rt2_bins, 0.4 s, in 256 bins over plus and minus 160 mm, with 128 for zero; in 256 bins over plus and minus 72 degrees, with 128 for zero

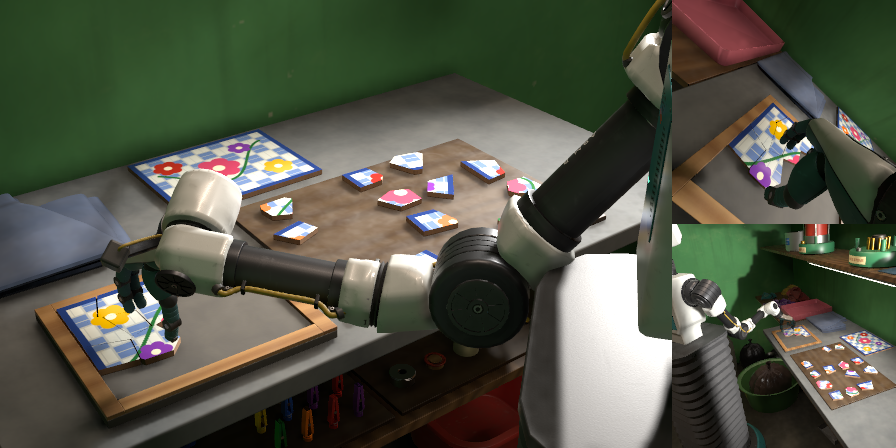R 611 -221 916, 4 -2 -100, 84 -54 4, 65, tips 15 7 124, 24 87 125, 7 87 125, -10 41 62, -22 40 56. Base. Camera 136 660 1599, 23 -84 -49, -97 -26 -1

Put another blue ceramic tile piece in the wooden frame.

0 121 119 130 128 128 124 79 128 127 128 128 128 128 128 129 128 128 128 130 128 128 131 128 128 128
